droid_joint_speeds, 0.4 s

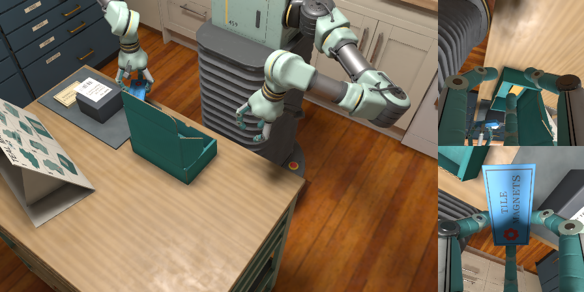R joints 110 46 -113 123 -109 91 -47, 415 -211 124, 1 0 -100, 5 -100 0, 56, tips 0 -38 146, 32 17 146, -29 17 145. L joints 78 59 -59 125 -121 117 76, 408 236 183, 9 -24 -97, 65 75 -13, 44, tips 0 30 146, 26 -15 147, -26 -15 146. Torso joints 316. Base. Camera 1082 609 1031, -51 -38 -77, -58 81 -1

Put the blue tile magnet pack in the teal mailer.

[-0.11, -0.51, 0.13, -0.25, 0.08, -0.05, -0.15, 0.71, 0.000, 0.000, 0.000, 0.000, 0.000, 0.000, 0.000, 0.000, 0.000, 0.00, 0.00, 0.00, -0.01, 0.00, 0.00, 0.00, 0.68, 0.000, 0.000, 0.000, 0.000, 0.000, 0.000, 0.000, 0.000, 0.000, 0.000, 0.000, 0.000, 0.000]
